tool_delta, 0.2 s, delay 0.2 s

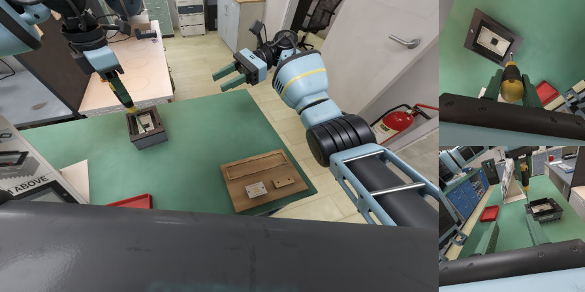R 4 243 404, -88 26 -40, -41 0 91, 50. L -272 251 355, -1 100 0, 68 0 -73, 33. Base. Head 4 55. Camera 490, 0 82 58, 100 0 0

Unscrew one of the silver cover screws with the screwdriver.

R499500500500500500500 L499498501499501608467 B500500500 E500499
